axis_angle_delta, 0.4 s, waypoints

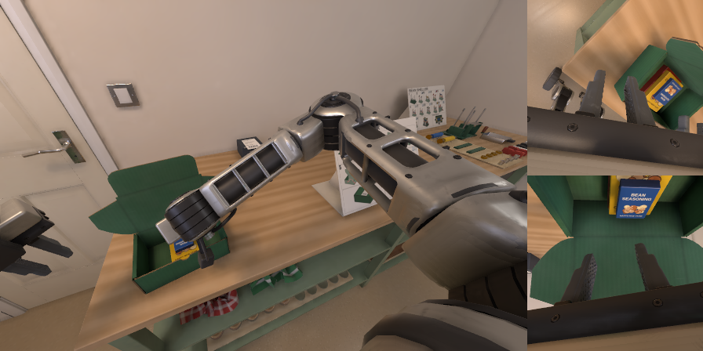R 475 -18 137, 71 9 -70, -25 96 -13, 48. L 453 215 171, 21 -14 -97, 47 -85 23, 25. Base. Head -29 35. Camera 117 -42 484, 71 -39 -58, -48 -88 0

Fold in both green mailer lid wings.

right position: 1.6 -5.4 5.0; rotation: -0.38 0.42 0.83 29.5; gripper: 3.9
left position: 3.4 -0.1 1.0; rotation: -0.39 0.34 0.85 29.4
base: 0.0 0.0 0.0
